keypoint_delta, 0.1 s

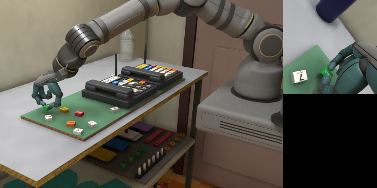R -235 357 807, 0 100 0, -92 0 39, 5, tips 14 26 90, 15 50 91, 5 37 57. Base. Camera 1094, 1 36 93, 100 -4 0

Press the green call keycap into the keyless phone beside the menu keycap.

R518464519497499509503499491t501505498i500494498m500500498 B500500500
